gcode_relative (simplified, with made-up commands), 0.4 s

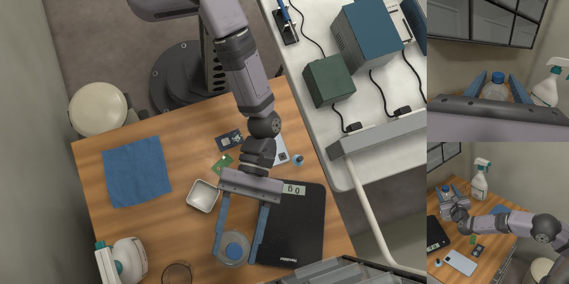R 14 773 199, 41 90 -10, 91 -42 0, 64. Camera 47 695 987, -4 -20 -98, -98 18 1

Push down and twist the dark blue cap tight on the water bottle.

G91 G1 X-14.6 Y-54.6 Z1.0 A0.1 B-0.1 C3.5 S63.6
